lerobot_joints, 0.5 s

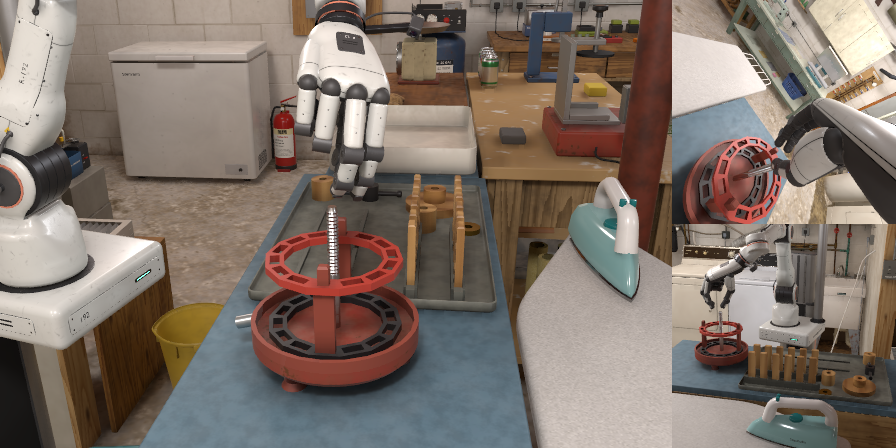R joints -10 15 84 -73 93 46, 652 -54 264, -11 -20 -97, 53 -84 11, 21, tips 22 46 176, 33 88 178, 9 89 178, -14 57 93, -30 56 84. Torso joints 510. Base. Camera 941 -816 538, -34 86 -38, 93 36 -2
{"j1.pos": -10.3, "j2.pos": 15.0, "j3.pos": 83.6, "j4.pos": -73.0, "j5.pos": 93.2, "j6.pos": 45.8, "grip.pos": 15, "thumb_x.pos": 21.6, "thumb_y.pos": 46.3, "thumb_z.pos": 176.0, "index_x.pos": 33.4, "index_y.pos": 88.5, "index_z.pos": 177.9, "middle_x.pos": 8.9, "middle_y.pos": 88.6, "middle_z.pos": 177.6, "ring_x.pos": -13.8, "ring_y.pos": 57.2, "ring_z.pos": 93.4, "little_x.pos": -30.2, "little_y.pos": 55.7, "little_z.pos": 84.1, "t1.pos": 509.6, "forward.pos": 0.0, "left.pos": 0.0, "turn_left.pos": 0.0}

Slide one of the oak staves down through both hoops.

{"j1.pos": -17.3, "j2.pos": 14.9, "j3.pos": 88.6, "j4.pos": -74.4, "j5.pos": 83.9, "j6.pos": 40.6, "grip.pos": 18, "thumb_x.pos": 21.8, "thumb_y.pos": 43.7, "thumb_z.pos": 176.6, "index_x.pos": 33.2, "index_y.pos": 88.7, "index_z.pos": 178.4, "middle_x.pos": 8.8, "middle_y.pos": 89.6, "middle_z.pos": 178.2, "ring_x.pos": -14.0, "ring_y.pos": 57.1, "ring_z.pos": 94.0, "little_x.pos": -30.0, "little_y.pos": 55.7, "little_z.pos": 84.8, "t1.pos": 509.6, "forward.pos": 0.2, "left.pos": 0.1, "turn_left.pos": 0.0}
